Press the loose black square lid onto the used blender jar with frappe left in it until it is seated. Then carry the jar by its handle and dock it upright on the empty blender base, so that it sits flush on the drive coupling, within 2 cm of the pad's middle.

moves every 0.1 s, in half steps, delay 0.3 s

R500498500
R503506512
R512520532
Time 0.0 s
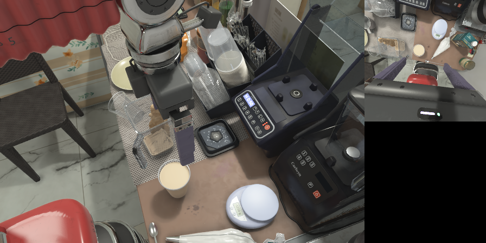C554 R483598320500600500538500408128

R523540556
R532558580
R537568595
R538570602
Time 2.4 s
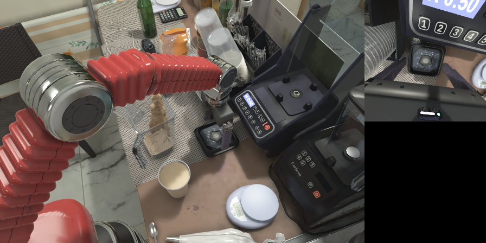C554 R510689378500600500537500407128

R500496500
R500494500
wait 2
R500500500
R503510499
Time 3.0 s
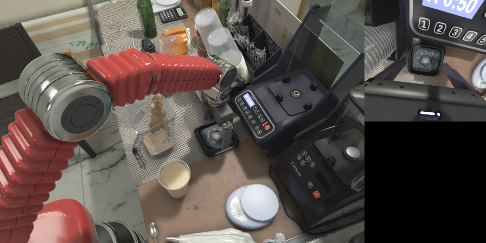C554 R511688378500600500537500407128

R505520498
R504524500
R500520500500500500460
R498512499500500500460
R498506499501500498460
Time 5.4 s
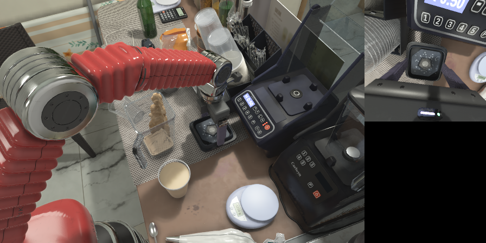C554 R507679376501600500537500407109

R471380496499494502500
R450390493500494500500
R422414487500494500500
R400438484499494502500
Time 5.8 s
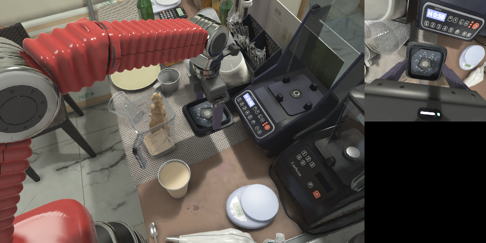C554 R503654375500600500539500408109

R384466481499492502500
R381486482500492500500
R390506482499494502500
R406520485499496502500
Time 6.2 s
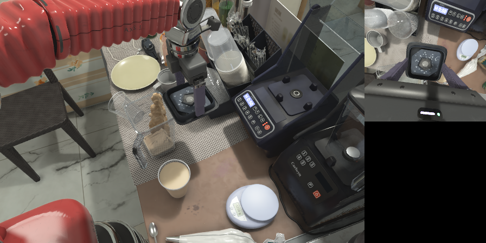C554 R488635373500600500543500410109

R440532491
R473534497
R492524499
hold
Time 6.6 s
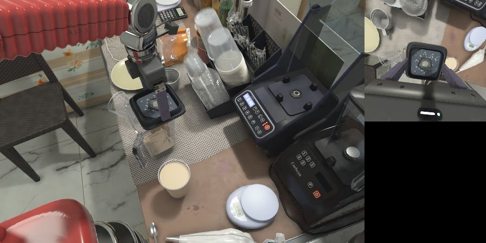C554 R465636369501600500547500412109

hold
hold
R500506500
R500512500500500500519
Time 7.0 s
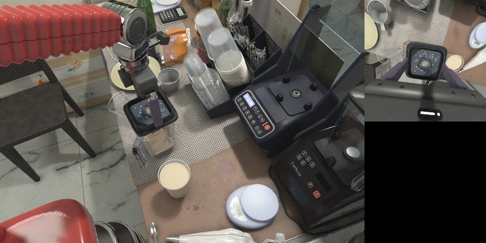C554 R461641369500600500547500412109

R500512500
R500506500
hold
hold
hold
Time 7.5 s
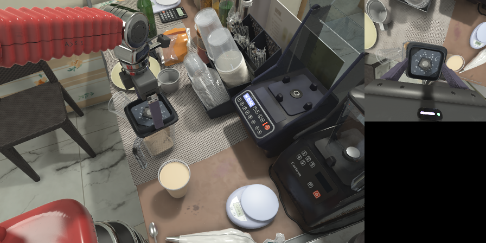C554 R461644369500600500547500412109

hold
hold
hold
R500474500
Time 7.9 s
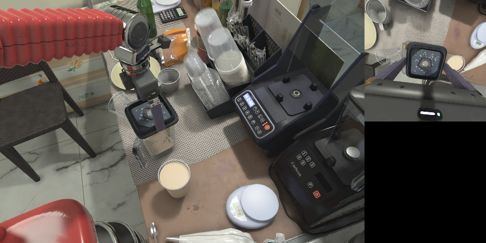C554 R461644369500600500547500412128

R502450496504500502460
R508438482517500510460
R517442466533500519460
R522460455545500527500
R523482453552500530460
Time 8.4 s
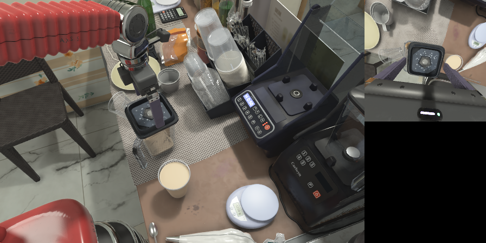C554 R461638368499600503547503412128

R525494454556500531460
R524496456558500532460
R520502459560500533460
R520508459563500535460
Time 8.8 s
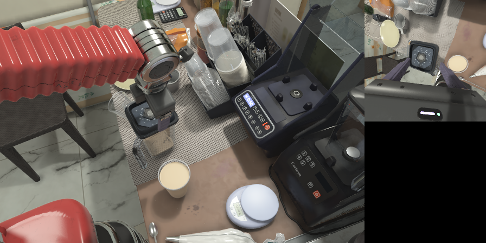C554 R466631359480591536543541420096

R522516461564500533460
R517526472559500530460
R509534480553500528468
R501542492550500526500
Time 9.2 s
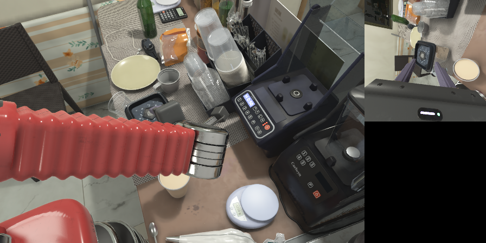C554 R471632350461558571527581448060

R497546501546500525500
R493544510539500522500
R487532520525500513500
R482518527511500505500
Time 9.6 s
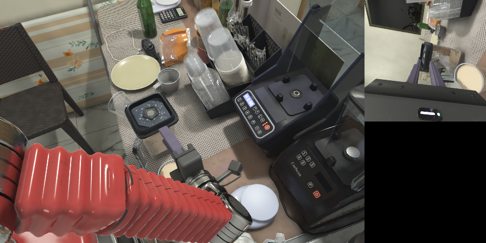C554 R473640347454518587509598484025

R487506518
R495502507500500500500
hold
hold
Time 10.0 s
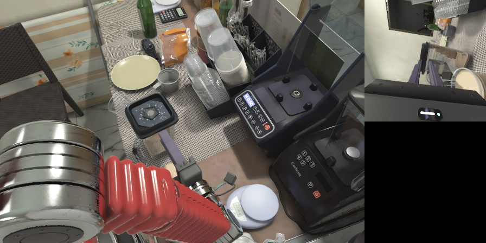C554 R471646351453500588500600500024

R494496508
R489496519500500500476
R487494525
R488494523
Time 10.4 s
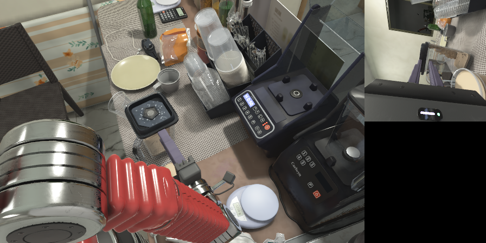C554 R470646352453500588500600500024

R490496513
hold
hold
hold
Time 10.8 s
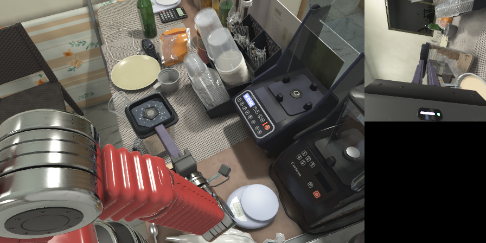C554 R468646356453500588500600500008

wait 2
R499476502496500505500
R499452502489500515500
R498438504477500536500
R498438504468500558500
R498444505462502571500
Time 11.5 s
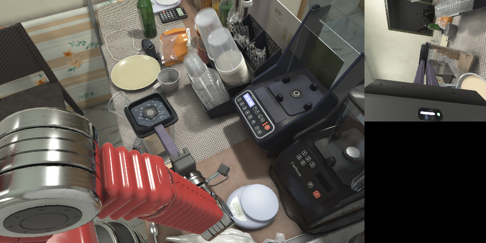C554 R468644357453500588499600499007

R498454505459502574500
R496462505458502575500
R497468503458504575500
R498472504457504577500
